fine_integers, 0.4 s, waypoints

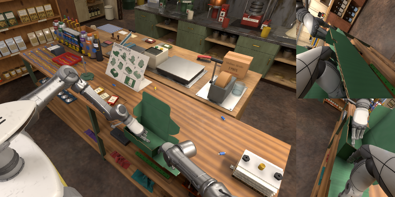R 569 -160 32, -3 -3 -100, 29 96 -3, 72, tips 9 -10 133, 16 109 135, 6 47 80, -11 43 72. L 616 57 11, 40 -4 -91, 6 100 -2, 76, tips 8 12 132, 13 -113 134, 7 -47 80, -11 -44 72. Base. Camera 101 -423 935, 58 48 -65, 64 -77 0
56941,-16034,3235,-4561,-30867,475,7219,875,-1008,13302,1637,10936,13519,621,4726,8005,-1062,4340,7182,61649,5743,1132,733,27255,-402,7587,848,1211,13235,1346,-11269,13366,660,-4724,8033,-1084,-4352,7152,0,0,0

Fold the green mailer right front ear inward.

55403,-10571,2378,-3877,-29172,142,7297,930,-970,13296,1613,11531,13293,619,4733,8005,-1087,4340,7214,61754,5961,-256,638,27393,-205,6094,948,713,13431,2108,-11123,13515,661,-4724,8040,-1083,-4351,7159,9,3,1
